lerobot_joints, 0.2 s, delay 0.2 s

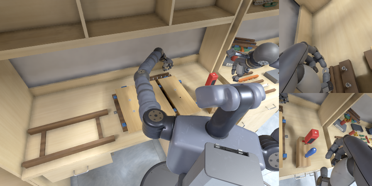R joints 146 35 -87 116 -70 95 -98, 361 -82 1135, 0 0 -100, 100 0 0, 10, tips 18 29 106, 18 65 108, 6 43 74, -10 40 66, -22 39 59. L joints 86 29 -86 40 107 -57 -36, 747 254 809, 0 0 -100, -76 65 0, 5, tips 17 -33 106, 19 -60 108, 6 -44 65, -10 -41 58, -22 -41 52. Torso joints 534. Base. Camera -314 183 1624, 66 19 -72, 28 -96 1
{"right_j1.pos": 145.7, "right_j2.pos": 35.5, "right_j3.pos": -87.4, "right_j4.pos": 116.4, "right_j5.pos": -70.4, "right_j6.pos": 94.8, "right_j7.pos": -97.7, "right_grip.pos": 11, "right_thumb_x.pos": 17.5, "right_thumb_y.pos": 29.1, "right_thumb_z.pos": 106.3, "right_index_x.pos": 17.7, "right_index_y.pos": 65.2, "right_index_z.pos": 107.8, "right_middle_x.pos": 6.2, "right_middle_y.pos": 43.3, "right_middle_z.pos": 74.2, "right_ring_x.pos": -9.8, "right_ring_y.pos": 39.9, "right_ring_z.pos": 66.1, "right_little_x.pos": -21.7, "right_little_y.pos": 39.1, "right_little_z.pos": 59.4, "left_j1.pos": 85.9, "left_j2.pos": 29.2, "left_j3.pos": -86.1, "left_j4.pos": 39.7, "left_j5.pos": 107.1, "left_j6.pos": -56.9, "left_j7.pos": -36.5, "left_grip.pos": 5, "left_thumb_x.pos": 17.5, "left_thumb_y.pos": -32.7, "left_thumb_z.pos": 106.3, "left_index_x.pos": 18.6, "left_index_y.pos": -60.1, "left_index_z.pos": 107.7, "left_middle_x.pos": 6.4, "left_middle_y.pos": -44.3, "left_middle_z.pos": 64.6, "left_ring_x.pos": -9.7, "left_ring_y.pos": -41.3, "left_ring_z.pos": 57.9, "left_little_x.pos": -21.6, "left_little_y.pos": -41.2, "left_little_z.pos": 52.2, "t1.pos": 533.8, "forward.pos": 0.0, "left.pos": 0.0, "turn_left.pos": 0.0}

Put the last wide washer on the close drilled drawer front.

{"right_j1.pos": 145.7, "right_j2.pos": 35.6, "right_j3.pos": -87.5, "right_j4.pos": 116.6, "right_j5.pos": -70.5, "right_j6.pos": 94.8, "right_j7.pos": -97.6, "right_grip.pos": 10, "right_thumb_x.pos": 17.5, "right_thumb_y.pos": 29.2, "right_thumb_z.pos": 106.3, "right_index_x.pos": 17.7, "right_index_y.pos": 65.3, "right_index_z.pos": 107.8, "right_middle_x.pos": 6.1, "right_middle_y.pos": 43.3, "right_middle_z.pos": 74.3, "right_ring_x.pos": -9.9, "right_ring_y.pos": 39.8, "right_ring_z.pos": 66.0, "right_little_x.pos": -21.2, "right_little_y.pos": 39.0, "right_little_z.pos": 59.0, "left_j1.pos": 89.4, "left_j2.pos": 42.8, "left_j3.pos": -88.0, "left_j4.pos": 68.1, "left_j5.pos": 107.5, "left_j6.pos": -58.8, "left_j7.pos": -31.8, "left_grip.pos": 0, "left_thumb_x.pos": 18.0, "left_thumb_y.pos": -35.6, "left_thumb_z.pos": 104.8, "left_index_x.pos": 19.1, "left_index_y.pos": -56.5, "left_index_z.pos": 106.1, "left_middle_x.pos": 6.4, "left_middle_y.pos": -44.3, "left_middle_z.pos": 64.6, "left_ring_x.pos": -9.7, "left_ring_y.pos": -41.8, "left_ring_z.pos": 57.5, "left_little_x.pos": -20.8, "left_little_y.pos": -40.8, "left_little_z.pos": 52.7, "t1.pos": 534.7, "forward.pos": 0.0, "left.pos": 0.0, "turn_left.pos": 0.0}
